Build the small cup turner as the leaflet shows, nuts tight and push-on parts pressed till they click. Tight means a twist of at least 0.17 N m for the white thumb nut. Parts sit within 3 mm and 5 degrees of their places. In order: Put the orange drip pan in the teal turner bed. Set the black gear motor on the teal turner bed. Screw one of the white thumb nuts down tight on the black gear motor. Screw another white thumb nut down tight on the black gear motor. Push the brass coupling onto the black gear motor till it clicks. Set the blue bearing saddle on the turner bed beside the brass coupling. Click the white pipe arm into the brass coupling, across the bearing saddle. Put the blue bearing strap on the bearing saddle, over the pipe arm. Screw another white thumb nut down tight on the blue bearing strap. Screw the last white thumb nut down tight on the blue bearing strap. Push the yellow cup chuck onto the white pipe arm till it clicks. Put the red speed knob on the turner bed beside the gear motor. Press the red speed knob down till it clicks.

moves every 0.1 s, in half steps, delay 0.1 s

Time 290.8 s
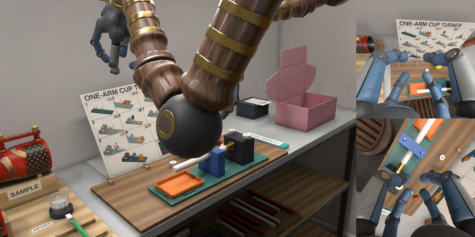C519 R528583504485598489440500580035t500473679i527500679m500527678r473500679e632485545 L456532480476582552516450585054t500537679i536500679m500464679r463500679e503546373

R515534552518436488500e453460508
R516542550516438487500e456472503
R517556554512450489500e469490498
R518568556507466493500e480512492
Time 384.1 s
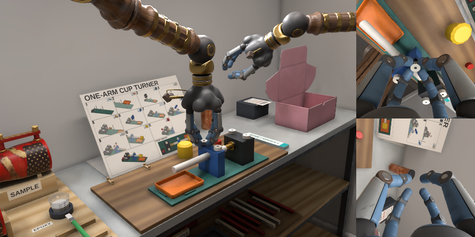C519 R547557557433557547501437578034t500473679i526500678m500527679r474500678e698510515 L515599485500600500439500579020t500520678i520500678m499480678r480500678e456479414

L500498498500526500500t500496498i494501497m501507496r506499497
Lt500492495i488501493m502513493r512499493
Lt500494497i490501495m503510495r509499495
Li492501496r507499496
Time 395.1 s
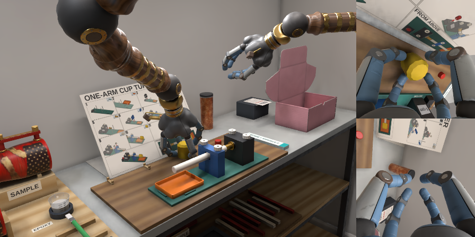C519 R547557557433557547501437578034t500473679i526500678m500527679r474500678e698509514 L499618516514589543454468583063t500541679i541500679m500459679r459500679e460500401

Lt500496500i494500500m500506500r505500500
Lt500496501i498500500m500503500r505500500
Lt500493497i488500495m501512495r511500495
Lt500478488i466500481m501534481r533499482
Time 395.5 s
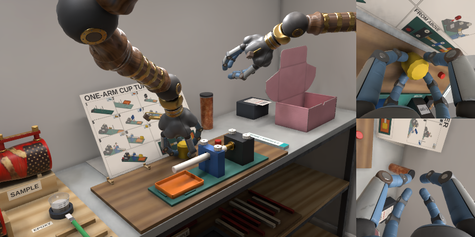C519 R547557557433557547501437578034t500473679i526500678m500527679r474500678e698509514 L499617516514589543454468582055t500538680i537500680m499463680r462500680e460500401

Lt500465478i449500464m500551464r550500465
Lt500462476i445499458m500555458r553500461
Lt500464477r551501463
Lt500465478i446500459
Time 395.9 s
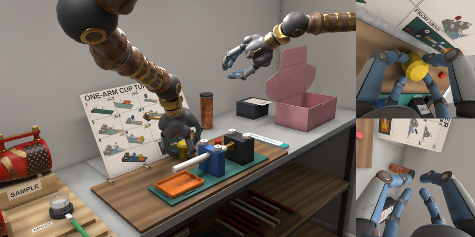C519 R547557557433557547501437578034t500473679i526500678m500527679r474500678e698509514 L499617515514589543454468583050t500534677i535500678m500465678r466499677e460499401

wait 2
Rt500502499i499500500m500497499r501500500 L502492498502500498500
R501500496498500500500t500507497i492500497m500491496r508500497 L501480496501498496500
R502504491491502504500t500502500i499500500m500497499r501500500 L499462494500490490500
R505512483480506510500t500505498i493500497m500492497r507500497e505506493 L498450490498478482500
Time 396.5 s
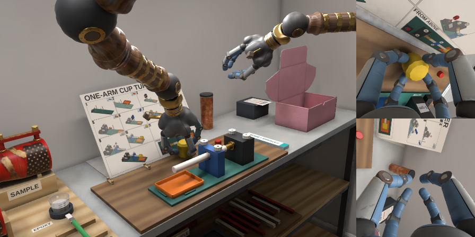C519 R547557556433558547502439579025t500478677i523500677m500522677r478500677e698510514 L499615515516589543452469582050t500534677i535500678m500465678r466499677e458498399

R508522472464512516500t500497502i502500502m500503502r497500502 L494444483498466470500
R511532463449516521500t500497501 L492442471498456460500
R512538459439518521500 L488444460495452454500
R511542455435520520500e513506483 L486448450492450451500
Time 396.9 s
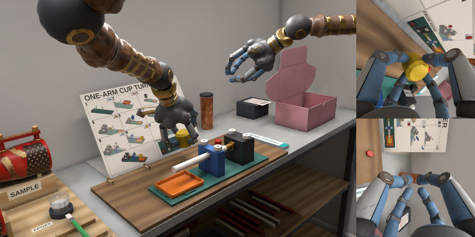C519 R549562551430561537515461591027t500476679i523500678m500522678r477500678e701513509 L498604512523586546429482568050t500534677i535500678m500465678r466499677e455499389

R511544457432522518500e508500490 L483454438489450447500i446499459
R512544459431522514500e507498494 L481460430489452447500
R514544458431522510500e502496502 L480466424487454446500
R513544456432522506500 L479472419483456446500
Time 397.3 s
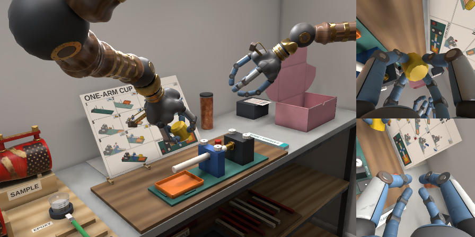C519 R551573540425565515534519592030t500475679i524500679m500524679r475500679e705514504 L494593498537577552408522532050t500534676i534500678m500465678r466499677e455504361

R513544456431522502500 L476476413480458445500
R511542457431522500500 L475482411480460445500e528518408
R511542457432522496500 L477488411478462443500e530516418
R511544457431522492500 L476496413474464444500e532516428
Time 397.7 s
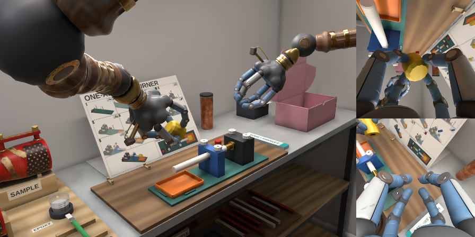C519 R554582532425566496546557568030t500475679i524500679m500524679r475500679e704515504 L490588482547569555417556501050t500534676i534500678m500465678r466499677e459507344

R513544456432522488500 L477504417472464443500e533518440
R514544458434522485500 L479510421472466443500e529516453
R512544459433520483500 L482518424470470443500e526516468
R512544459434520479500 L484526432468472443500e521516483
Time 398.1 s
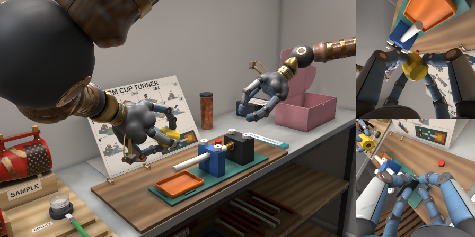C519 R556592522427564475560577523030t500475679i524500679m500524679r475500679e701519502 L485588464558557558452581468050t500534676i534500678m500465678r466499677e466510329

R510542459438518476500 L484534444465474442500e515518501
R511540463444516475500 L488542453464476442500e510520516
R508530472457512480500 L493548467467480448500t500466479i446498459m501555458r551502465e506524529
R506518480473508487500 L497552478470484455500e504526540
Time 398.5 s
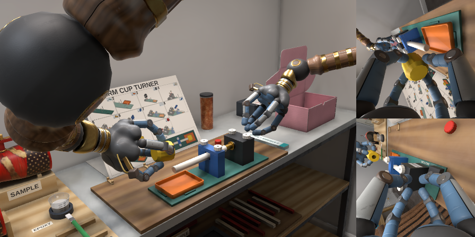C519 R559602512433559454573564475030t500475679i524500679m500524679r475500679e694524503 L481596451569543558503579438050t500534676i534500678m499465678r466499677e471515328

R506508491488504492500 L504554489477488468500e505528544
L505550497486494482500e507524542
L506536501494498493500
L505522503
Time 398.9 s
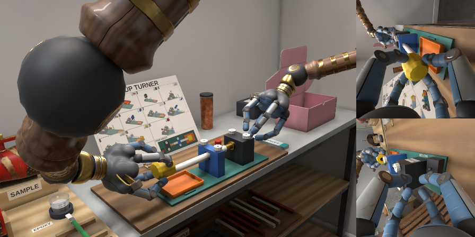C519 R559604510434557451575558467030t500475679i524500679m500524679r475500679e693524503 L481606449573536558523567429050t500534676i534499678m499465678r466500677e472519335

L504510501
hold
L502500498
hold
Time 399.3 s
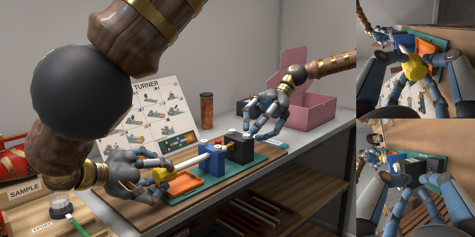C519 R559604510434558451575558467030t500475679i524500679m500524679r475500679e693524503 L482609450573536558524566429050t500534676i534499678m499465678r466500677e473521337

hold
hold
R502500500
R504500501
Li446498458m502555457r551501465
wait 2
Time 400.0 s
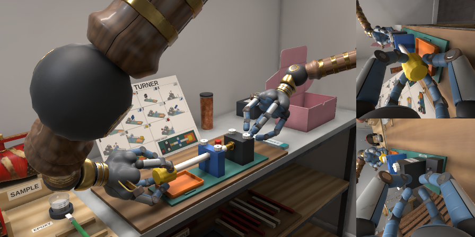C519 R560604510434558451575558467030t500475679i524500679m500524679r475500679e693524503 L482609450573536558524566429050t500534676i534499678m499465678r466500677e473521337

R499504496t500505500i495500500m500495500r505500500 L504498497
R497510495 L505498495
R494516493t500505500i494500500m500495500r506500500 L506498499498500502500
R492518491t500505500i494500500m500495500r506500500 L509498502
R492518491t500505500i494500500m500495500r506500500 L507496503500500500500
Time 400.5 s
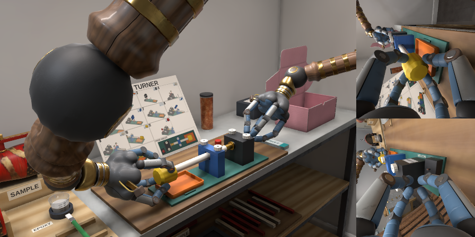C519 R558607509434558451575558467019t500480679i519500679m500519679r481500679e691526502 L483609449573537557523566428050t500534676i534499678m499465678r466500677e473521336

R492516491t500505500i494500500m500494500r506500500 L502498502
R490510490t500505500i494500499m500494499r506500499
R487504488t500505500i493500499m500494499r506500499 L502498500
R490500490t500505500i494500500m500494500r506500500
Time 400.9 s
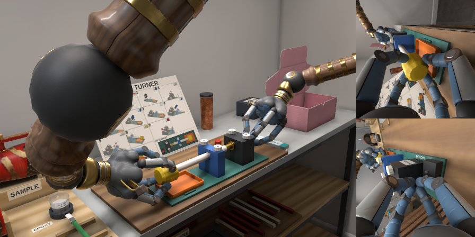C519 R556610507435558451575558468007t500487679i512500679m500513679r487500679e689527502 L483609450573537558523566428050t500534676i534499678m499465678r466500677e473521336

R493498493t500506499i494500499r506500499
Rt500503499i496500498m500496498r504500498
Rt500518489i473499482m500473482r526499482
R499500494t500532477i454499461m500454462r545499462
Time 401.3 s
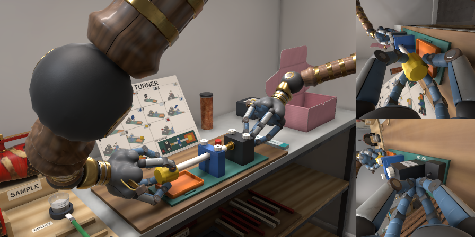C519 R555610507434558451575558467003t500489680i511501681m500512681r489501680e688528502 L483609450573537557523566428050t500534676i534499678m499465678r466500677e473521336

Rt500541465i444499442m500445443r555500443
Ri445499443m500446445r554500445
Rt500539466 L504498499500498500500
L506498501
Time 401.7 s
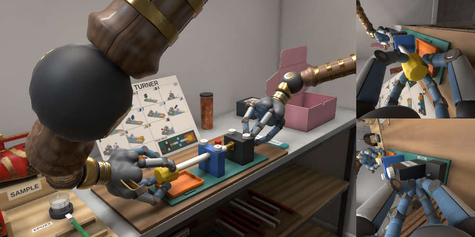C519 R554610506434558451575558467000t500492678i508501679m500510679r491501679e688528502 L483609450573537558523566428050t500534676i534499678m499465678r466500677e473521336

L509498502t500466480m503556456r550500466
L509498504
Rt500534472i450499453m501451454r549500454 L507498505
Rt500529478i456500462m501457463r543500463 L507498503
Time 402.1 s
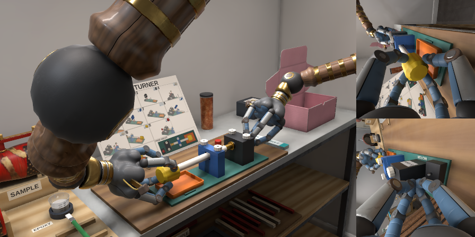C519 R555610506434558451575558467000t500492678i508501679m500510679r491501679e688528502 L484609451573537558524566429050t500534677i534499678m500465678r466499677e474521335

Rt500524482i463500470m501464471r536501471
Rt500518487i471501478m500471479r528501479 L504498499
Rt500512492i479500486m500480486r520500487
Rt500506495i488500492m499489492r511500493 Li446497457r550501466
Rt500501498i495499497m499496497r504500497 L502498500
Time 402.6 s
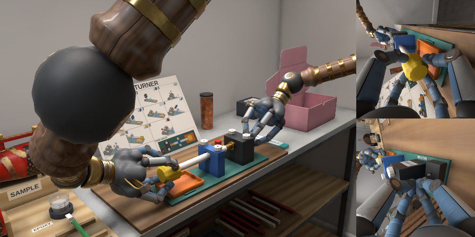C519 R555610506435558451575558468001t500491678i509501680m500511679r490501679e688528502 L485609451573537558524566429050t500534677i534499678m500465678r466499677e474522335

Rt500501498i495500497r504499497 L507498505
R500498498t500516489i474499482m500474482r525499482 L514498509e499500506
Rt500531477i455499460m500455461r544499461 L519498512500500502500e499500504
Rt500498501i499500500m500499500r500500501 L519498512e499502506
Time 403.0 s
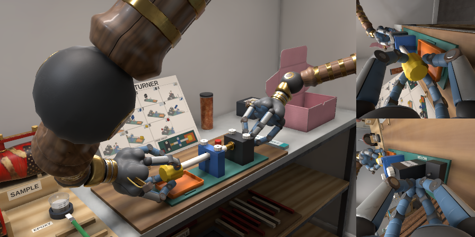C519 R554610506434558451575558468000t500491677i509501678m499510678r491500678e688528502 L487609453572537558524566429050t500534677i534499678m500465678r466499677e474522336

Rt500500501i499500500m500498501r502500501 L519498512e502504508
Rt500501501i498499500m500497500 L519498512e502504508
Ri496499499m500494499r504500499 L516500509e502504508
Rt500504500 L514500507e501504506
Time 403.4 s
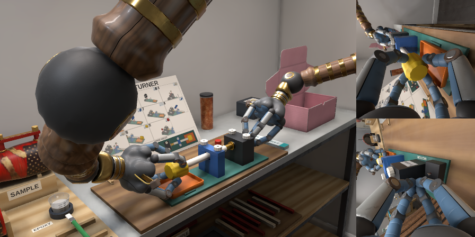C519 R555610507434558451575558467004t500489679i511501681m500513681r489501680e688528502 L491609456572537558523566429050t500534677i534499678m500465678r466499677e474522337

R494500491t500515491i475499484m500475484r524499485 L511498506e501504506
R491500488t500529478i455499462m500455462r544499463 L514498507e501504506
R489500484t500539465i443499441m500443441r556499442 L519498510e502504508
R488500482t500538468i444499443m500444443r555499444 L525498513e502504510
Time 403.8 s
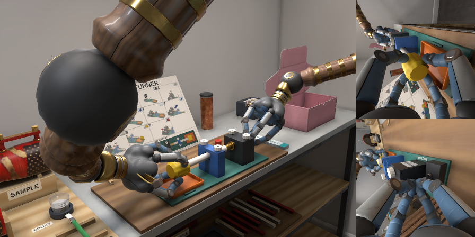C519 R554610506434558452575558467000t500492678i509501680m500511680r491502679e688528502 L492609457572538558524566429049t500534677i534499678m499465678r465500677e475523337

R486500480r554498445 L530498516t500465478i447501461m501554460r552500463e502506512
R483500477t500536469 L533498520e504508511
R480502473i445498443 L539498522e505510513
R477502470496498503500 L544500524e505512515
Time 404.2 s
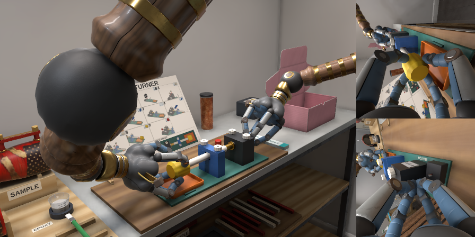C519 R554610506435559452575557467000t500494677i509502680m501511680r492503679e688527502 L492609457572538559523566429049t500535677i533501677m498466677r465501677e474522337

L544500524e505512515
Le505512515
hold
hold
R483502475 L534502517
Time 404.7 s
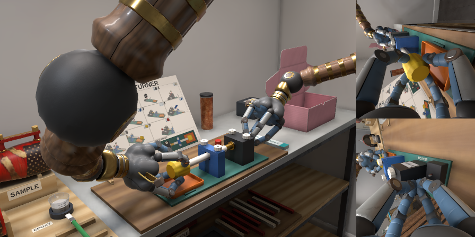C519 R554610506434558452575557467000t500494677i509502680m501511680r492503678e688528502 L492608457572537559523566429049t500535677i533501676m497467677r464502677e475523337

R488502480 L525502513
R493502485 L518502509
R496500491 L509500502500500500500
R501500496 L502500498
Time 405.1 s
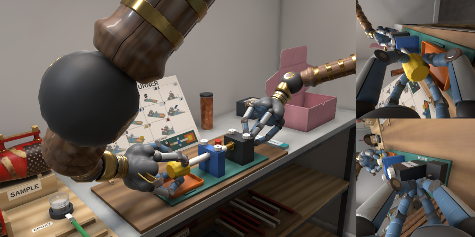C519 R554610506434557451575558467000t500493677i509502680m501511680r492502679e688528502 L492609457572537559524566429049t500535677i533501677m498467677r465502677e475523337

R504500499 L495500495e493494506
R504500501 L495500495
hold
hold
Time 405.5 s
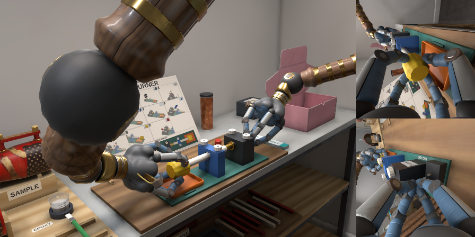C519 R555610507434557451575558467000t500493677i509502680m500511680r492502679e688528501 L492609457573536559524566429049t500535677i533501677m498466677r465501677e475523337

R502498500
Lt500472484i458499473m501542473r542500474
R509498502 Lt500490496i484500494m500516494r516500494
R514496507m500445443 L494500493t500501500i500500501m500500501r500500501
R521486514t500532473i450499452m501449451r549499453 L489500488t500501500i501500500m500499500r499500500
R524472516t500527479i456500462m501455461r543500463e521480512 L482498481t500501499i501500499m500499499r499500499
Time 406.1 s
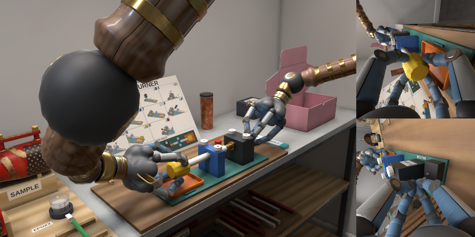C519 R556609508434557451575558467000t500493677i509502680m500511680r492502679e690527502 L491609457572536559524566429054t500537678i536500679m498464679r463501679e475523337

R522450516t500521483i463499470m502462469r536500471 L472488473t500502500i501501499m500500499r499500499
R515434515502500502500t500516488i471499478m502470477r528500479 L467474470t500503500i502500499m500498499r498500499
R498444521509500504500t500510493i479499486m503478485r520501487 L472452475i505500500m500495499r496500500e481468475
R480472531518500507500t500504496i488499492m503488492r511501493 L479436480t500503501i505499501m501495500r496500501e477462470
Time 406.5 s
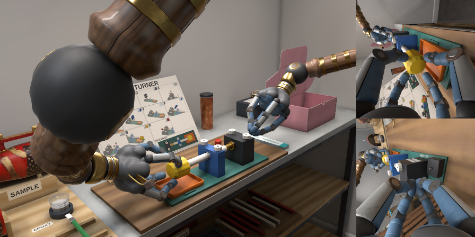C519 R560600511434557452574558467000t500491677i509501680m501511680r491501679e695522504 L486606452572537559524566429056t500539677i537501678m498463678r462501678e474521334

R458506543528500508500t500500499i495498497m502495497r504501498 L487442486t500503501i505499501m501496501r496500501e483468475
R442534557537500511500t500500499i495498497r504501498 L493458493t500503501m501497501
R433550561541500510500 L495478497
R431554563543502510500m501494496r504501497e441524510
